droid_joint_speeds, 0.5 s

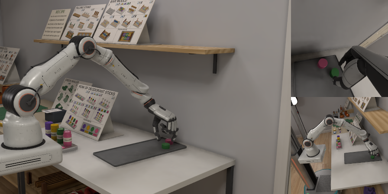R joints -8 49 80 -66 45 82, 802 1 60, 2 -2 -100, 69 -73 3, 31, tips 21 30 176, 21 104 178, 9 61 105, -14 57 94, -30 55 85. Torso joints 517. Base. Camera -337 -1416 626, 57 80 -19, 82 -58 1

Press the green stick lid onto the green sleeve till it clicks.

[0.00, 0.05, 0.02, -0.08, -0.06, 0.11, 0.77, 0.000, 0.000, 0.000, 0.000, 0.000, 0.000, 0.000, 0.000, 0.000, 0.000, 0.000, 0.000, 0.000, 0.000, 0.000, 0.000, 0.000, 0.000, 0.000]
